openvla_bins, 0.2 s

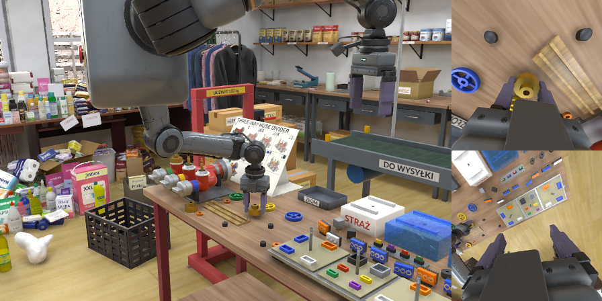R 335 -103 972, 2 97 25, 34 23 -91, 94. L 104 207 1479, 2 97 26, -94 -7 32, 49. Base. Camera 606, -2 -97 -25

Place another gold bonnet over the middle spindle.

128 128 128 128 128 128 255 128 109 123 127 74 113 105 128 128 128
